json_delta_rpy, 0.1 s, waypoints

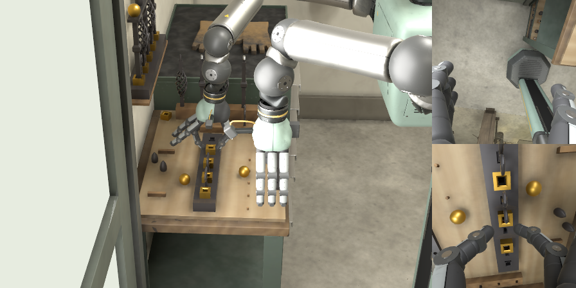R 552 -120 979, 8 -2 -100, 100 -3 8, 26, tips 0 -23 145, 23 101 130, 0 21 147, -23 101 130. L 408 339 1183, 0 0 -100, 0 -100 0, 126, tips 0 76 145, 23 -74 147, 0 -74 147, -23 -74 147. Base. Camera 479 1578 2025, 3 -85 -52, -100 -3 -1

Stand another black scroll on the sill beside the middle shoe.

{"right": {"position": {"x": -4.6, "y": -15.1, "z": 0.0}, "rotation": {"roll": -0.1, "pitch": 0.1, "yaw": 0.0}, "thumb": {"thumb_x": 0.0, "thumb_y": -0.9, "thumb_z": -0.1}, "index": {"index_x": 0.0, "index_y": 1.7, "index_z": -1.8}, "middle": {"middle_x": 0.0, "middle_y": -0.2, "middle_z": 0.1}, "ring": {"ring_x": 0.0, "ring_y": 0.4, "ring_z": -0.5}}, "left": {"position": {"x": 0.3, "y": -0.4, "z": -0.2}, "rotation": {"roll": 0.1, "pitch": -0.1, "yaw": 0.0}}}
